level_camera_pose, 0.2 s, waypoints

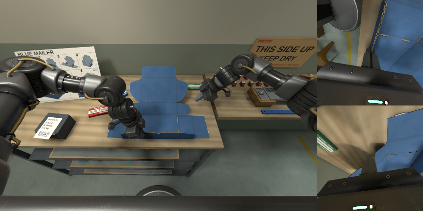R 216 558 483, -40 90 15, -6 13 -99, 0. L -80 581 284, 26 97 0, 1 -1 100, 2. Base. Head 0 52. Camera 645, 0 79 62, 100 0 0
R554639371460590515494513401000 L480645321526597500501499600002 B500500500 E500500

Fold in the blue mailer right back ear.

R549650373460590515494513401000 L480646321526597500501500600000
